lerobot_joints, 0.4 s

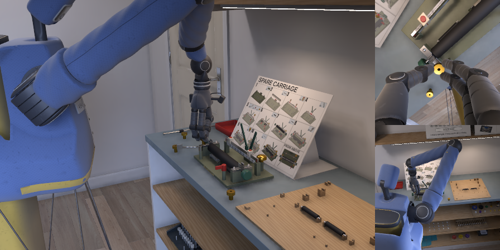R joints 126 21 -117 125 -60 20 -44, 585 -14 94, 0 1 -100, -57 -82 -1, 14, tips 0 -19 176, 15 18 178, -15 17 177. Torso joints 587. Base. Camera 323 -1454 597, 13 94 -30, 99 -15 -5
{"j1.pos": 126.0, "j2.pos": 20.8, "j3.pos": -117.4, "j4.pos": 124.8, "j5.pos": -59.9, "j6.pos": 19.9, "j7.pos": -43.7, "grip.pos": 9, "thumb_x.pos": 0.0, "thumb_y.pos": -18.6, "thumb_z.pos": 176.2, "index_x.pos": 15.2, "index_y.pos": 18.1, "index_z.pos": 177.8, "middle_x.pos": -15.2, "middle_y.pos": 17.0, "middle_z.pos": 177.4, "t1.pos": 587.3, "forward.pos": 0.0, "left.pos": 0.0, "turn_left.pos": 0.0}

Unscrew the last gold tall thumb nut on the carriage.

{"j1.pos": 128.3, "j2.pos": 19.6, "j3.pos": -120.2, "j4.pos": 125.4, "j5.pos": -56.7, "j6.pos": 20.2, "j7.pos": -89.8, "grip.pos": 0, "thumb_x.pos": 0.0, "thumb_y.pos": -13.7, "thumb_z.pos": 173.7, "index_x.pos": 15.2, "index_y.pos": 11.8, "index_z.pos": 175.8, "middle_x.pos": -15.2, "middle_y.pos": 13.3, "middle_z.pos": 176.1, "t1.pos": 587.5, "forward.pos": 0.0, "left.pos": 0.0, "turn_left.pos": 0.0}
